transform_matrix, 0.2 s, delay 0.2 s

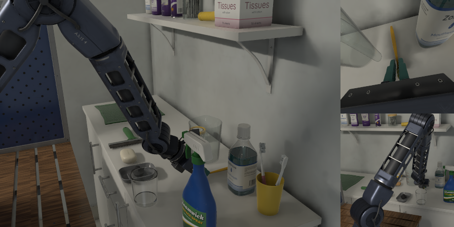R 224 656 27, 0 72 -69, 100 1 0, 10. Camera 1078 203 586, -87 35 -34, 38 92 -3
matrix: -0.004 1.000 -0.003 0.224 0.693 0.005 0.721 0.656 0.721 0.001 -0.693 0.027; gripper: 0.010

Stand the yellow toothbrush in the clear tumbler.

matrix: -0.194 0.980 -0.036 0.251 0.733 0.170 0.659 0.609 0.652 0.102 -0.751 0.116; gripper: 0.000
